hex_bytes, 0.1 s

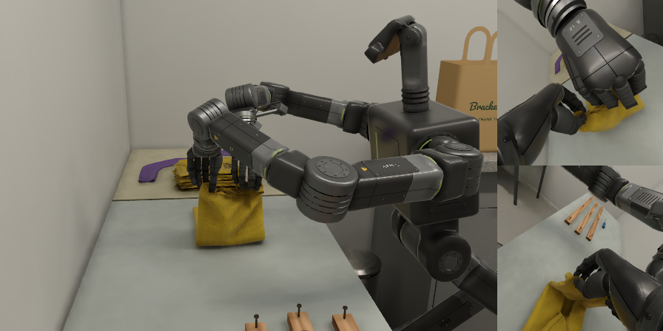R 16 424 1150, 0 100 -1, 15 -2 -99, 0, tips 16 44 122, 22 58 126, 4 56 125, -13 51 122, -27 53 109. L -85 424 1129, 0 100 2, 19 2 -98, 1, tips 15 -42 122, 20 -57 125, 4 -58 125, -13 -53 122, -28 -54 109. Base. Camera 587, 0 31 95, 100 -1 0

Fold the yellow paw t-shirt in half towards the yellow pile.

7FD7A67F5800800800FFF8008008008008008008008008008008008008008008007FC7AC7F6800800800FFF800800800800800800800800800800800800800800800800800800
